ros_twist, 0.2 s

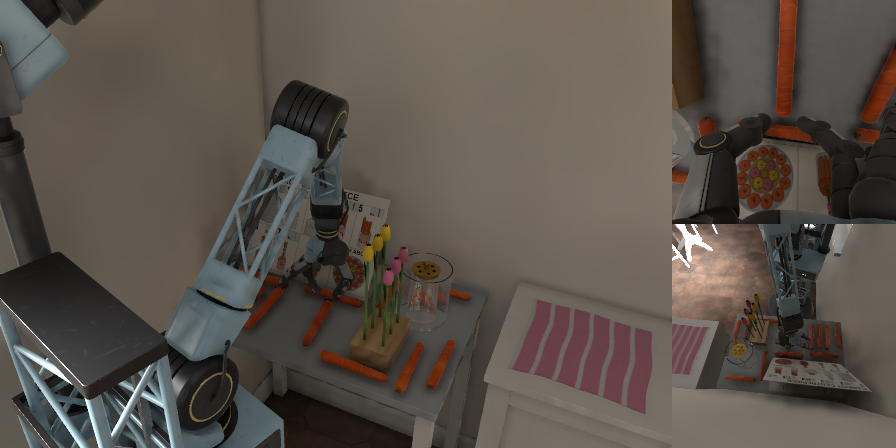R 648 218 809, 0 0 -100, -38 92 0, 33, tips 0 -29 176, 30 125 157, 0 27 178, -30 124 157. Base. Camera -316 -678 1806, 64 57 -51, 68 -74 2

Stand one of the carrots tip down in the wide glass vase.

twist: {linear: {x: -0.005, y: -0.002, z: -0.102}, angular: {x: 0.00, y: 0.00, z: 0.00}}
gripper: {position: 0.036}
thumb: {thumb_x: 0.000, thumb_y: -0.009, thumb_z: 0.000}
index: {index_x: 0.000, index_y: 0.000, index_z: 0.000}
middle: {middle_x: 0.000, middle_y: 0.000, middle_z: 0.000}
ring: {ring_x: 0.000, ring_y: 0.000, ring_z: 0.000}
cmd_vel: {linear: {x: 0.000, y: 0.000}, angular: {z: 0.00}}
